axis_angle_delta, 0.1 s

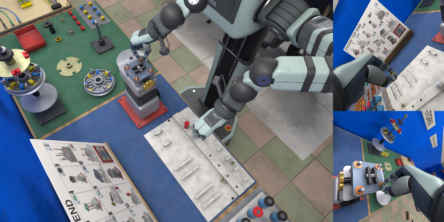R 446 -28 263, 0 0 -100, 64 -77 0, 3, tips 13 29 105, 14 52 106, 6 37 52, -8 36 47. L 445 293 211, 0 0 -100, -100 2 0, 3, tips 13 -29 104, 13 -50 105, 5 -38 52, -8 -36 47. Base. Camera 723 452 880, -31 -37 -88, -80 59 4

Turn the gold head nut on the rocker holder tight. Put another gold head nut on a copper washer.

right position: 0.0 0.0 0.4; rotation: -0.01 0.01 1.00 10.5; gripper: 0.4; thumb: 0.0 -0.1 0.0; index: 0.0 0.1 0.0; middle: 0.0 0.0 0.0; ring: 0.0 0.0 0.0
left position: 0.0 0.0 0.0; rotation: 0.95 -0.31 0.07 0.1; gripper: 0.0; thumb: 0.1 -1.0 -0.3; index: 0.1 0.9 -0.3; middle: 0.0 0.0 0.0; ring: 0.0 0.0 0.0
base: 0.0 0.0 0.0
